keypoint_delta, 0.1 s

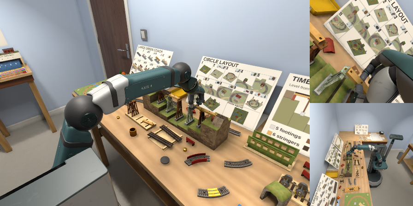R 168 433 664, 7 99 -8, 73 0 68, 3, tips 18 33 107, 18 57 108, 7 44 68. Base. Camera 562, -3 51 86, 100 7 0

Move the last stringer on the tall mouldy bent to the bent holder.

R500495500504499503497499497t500502498i501494497m500500497 B500500500
